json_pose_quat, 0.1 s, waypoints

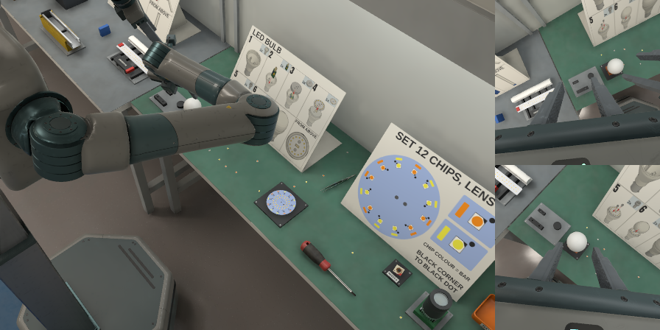R 539 36 193, 39 23 -89, 50 -87 0, 61. L 556 193 310, 39 -4 -92, -32 -94 -9, 56. Base. Camera -62 -924 1277, 41 45 -79, 74 -67 0
{"right": {"position": [0.539, 0.036, 0.193], "rotation": [0.060, -0.939, -0.251, -0.226], "gripper": 0.061}, "left": {"position": [0.556, 0.193, 0.310], "rotation": [0.014, -0.966, 0.168, -0.198], "gripper": 0.056}, "base": [0.000, 0.000, 0.000]}

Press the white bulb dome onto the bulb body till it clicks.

{"right": {"position": [0.500, 0.013, 0.234], "rotation": [0.058, -0.941, -0.247, -0.222]}, "left": {"position": [0.557, 0.193, 0.309], "rotation": [0.015, -0.966, 0.168, -0.198]}, "base": [0.000, 0.001, 0.000]}
